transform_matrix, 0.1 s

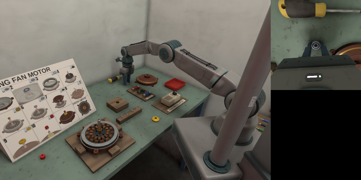R 659 378 15, -1 0 -100, 74 -67 0, 31. Camera -416 515 590, 85 -16 -51, -16 -99 5
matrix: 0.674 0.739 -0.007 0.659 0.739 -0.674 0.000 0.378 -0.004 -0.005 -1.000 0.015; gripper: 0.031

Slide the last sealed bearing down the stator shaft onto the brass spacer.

matrix: 0.674 0.739 -0.007 0.658 0.739 -0.674 0.000 0.379 -0.005 -0.005 -1.000 0.018; gripper: 0.001
